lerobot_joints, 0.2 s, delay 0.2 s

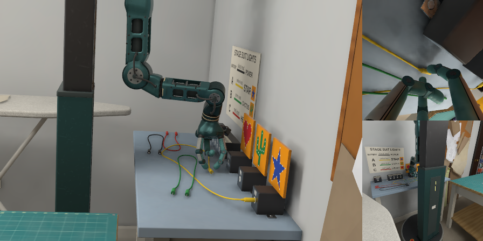R joints 15 -7 95 18 -94 74, 327 -82 22, 1 -36 -93, 3 -93 36, 30, tips 0 30 106, 17 10 153, -17 10 153. Torso joints 812. Base. Camera -56 -1554 491, 18 96 -21, 98 -17 7
{"j1.pos": 14.8, "j2.pos": -6.7, "j3.pos": 95.4, "j4.pos": 18.2, "j5.pos": -94.3, "j6.pos": 73.6, "grip.pos": 20, "thumb_x.pos": 0.0, "thumb_y.pos": 29.9, "thumb_z.pos": 106.1, "index_x.pos": 17.2, "index_y.pos": 9.9, "index_z.pos": 152.9, "middle_x.pos": -17.3, "middle_y.pos": 10.0, "middle_z.pos": 152.7, "t1.pos": 812.3, "forward.pos": 0.0, "left.pos": 0.0, "turn_left.pos": 0.0}

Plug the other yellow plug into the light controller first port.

{"j1.pos": 14.7, "j2.pos": -6.5, "j3.pos": 93.3, "j4.pos": 18.2, "j5.pos": -92.4, "j6.pos": 73.3, "grip.pos": 20, "thumb_x.pos": 0.0, "thumb_y.pos": 29.8, "thumb_z.pos": 106.2, "index_x.pos": 16.9, "index_y.pos": 10.3, "index_z.pos": 152.9, "middle_x.pos": -17.6, "middle_y.pos": 10.4, "middle_z.pos": 151.9, "t1.pos": 812.3, "forward.pos": 0.0, "left.pos": 0.0, "turn_left.pos": 0.0}
